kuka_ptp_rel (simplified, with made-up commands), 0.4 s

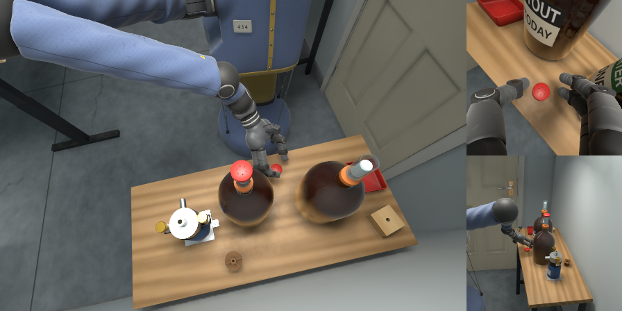R joints 122 29 -126 140 -35 -35 -138, 623 28 55, 54 44 -72, 76 -62 19, 55, tips 0 -39 177, 15 38 178, -15 38 178. Torso joints 467. Base. Camera 873 -78 753, -39 -6 -92, 5 99 -9

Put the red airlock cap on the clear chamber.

PTP_REL {A1 -0.32, A2 0.03, A3 -0.15, A4 -0.08, A5 0.22, A6 -0.25, A7 -0.34}
GRIP(54.7)
